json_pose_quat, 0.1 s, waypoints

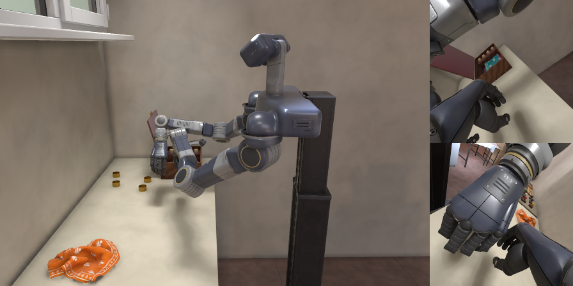R 511 -276 958, 0 1 -100, -14 99 1, 23, tips 15 28 125, 21 65 125, 4 66 125, -12 66 122, -28 68 109. L 412 -292 958, 0 -2 -100, -14 99 -2, 22, tips 15 -28 124, 21 -65 125, 4 -66 125, -12 -66 122, -27 -67 110. Base. Camera 114 1141 1542, 10 -95 -29, -99 -11 0
{"right": {"position": [0.511, -0.276, 0.958], "rotation": [0.000, -0.072, 0.997, 0.006], "gripper": 0.023, "thumb": [0.015, 0.028, 0.125], "index": [0.021, 0.065, 0.125], "middle": [0.004, 0.066, 0.125], "ring": [-0.012, 0.066, 0.122], "little": [-0.028, 0.068, 0.109]}, "left": {"position": [0.412, -0.292, 0.958], "rotation": [0.000, -0.071, 0.997, -0.008], "gripper": 0.022, "thumb": [0.015, -0.028, 0.124], "index": [0.021, -0.065, 0.125], "middle": [0.004, -0.066, 0.125], "ring": [-0.012, -0.066, 0.122], "little": [-0.027, -0.067, 0.110]}, "base": [0.000, 0.000, 0.000]}

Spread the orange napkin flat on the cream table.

{"right": {"position": [0.512, -0.278, 0.958], "rotation": [-0.001, -0.069, 0.998, 0.005], "gripper": 0.024, "thumb": [0.015, 0.027, 0.124], "little": [-0.027, 0.068, 0.109]}, "left": {"position": [0.412, -0.293, 0.958], "rotation": [0.002, -0.067, 0.998, -0.005], "gripper": 0.023, "thumb": [0.015, -0.028, 0.125], "index": [0.021, -0.066, 0.125], "little": [-0.027, -0.068, 0.110]}, "base": [-0.002, 0.028, 0.000]}
